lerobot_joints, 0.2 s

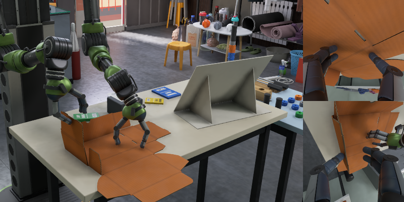R joints -10 9 105 -18 -104 -83, 544 -118 967, 19 41 -89, -8 91 40, 45, tips 0 -31 146, 12 30 146, -12 31 147. L joints -16 8 78 -27 -50 -101, 601 78 822, 25 -33 -91, 74 68 -5, 76, tips 0 47 146, 12 -46 147, -12 -46 147. Torso joints 714. Base. Camera 1690 -740 1555, -71 60 -38, 63 77 3
{"right_j1.pos": -10.3, "right_j2.pos": 8.7, "right_j3.pos": 105.0, "right_j4.pos": -18.1, "right_j5.pos": -104.3, "right_j6.pos": -83.5, "right_grip.pos": 35, "right_thumb_x.pos": 0.0, "right_thumb_y.pos": -31.3, "right_thumb_z.pos": 145.7, "right_index_x.pos": 11.5, "right_index_y.pos": 30.2, "right_index_z.pos": 146.4, "right_middle_x.pos": -11.5, "right_middle_y.pos": 30.5, "right_middle_z.pos": 146.6, "left_j1.pos": -15.7, "left_j2.pos": 8.4, "left_j3.pos": 77.6, "left_j4.pos": -27.2, "left_j5.pos": -50.5, "left_j6.pos": -101.4, "left_grip.pos": 60, "left_thumb_x.pos": 0.0, "left_thumb_y.pos": 46.9, "left_thumb_z.pos": 145.7, "left_index_x.pos": 11.5, "left_index_y.pos": -46.4, "left_index_z.pos": 146.7, "left_middle_x.pos": -11.5, "left_middle_y.pos": -45.7, "left_middle_z.pos": 146.7, "t1.pos": 714.2, "forward.pos": 0.0, "left.pos": 0.0, "turn_left.pos": 0.0}

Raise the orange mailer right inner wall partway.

{"right_j1.pos": -1.4, "right_j2.pos": 8.2, "right_j3.pos": 106.0, "right_j4.pos": -16.5, "right_j5.pos": -102.5, "right_j6.pos": -91.6, "right_grip.pos": 35, "right_thumb_x.pos": 0.0, "right_thumb_y.pos": -31.0, "right_thumb_z.pos": 145.5, "right_index_x.pos": 11.5, "right_index_y.pos": 30.4, "right_index_z.pos": 146.4, "right_middle_x.pos": -11.5, "right_middle_y.pos": 30.0, "right_middle_z.pos": 146.5, "left_j1.pos": -15.7, "left_j2.pos": 8.7, "left_j3.pos": 75.6, "left_j4.pos": -27.6, "left_j5.pos": -49.3, "left_j6.pos": -100.8, "left_grip.pos": 58, "left_thumb_x.pos": 0.0, "left_thumb_y.pos": 47.9, "left_thumb_z.pos": 146.4, "left_index_x.pos": 11.5, "left_index_y.pos": -38.4, "left_index_z.pos": 147.4, "left_middle_x.pos": -11.5, "left_middle_y.pos": -46.0, "left_middle_z.pos": 146.7, "t1.pos": 713.5, "forward.pos": 0.0, "left.pos": 0.0, "turn_left.pos": 0.0}
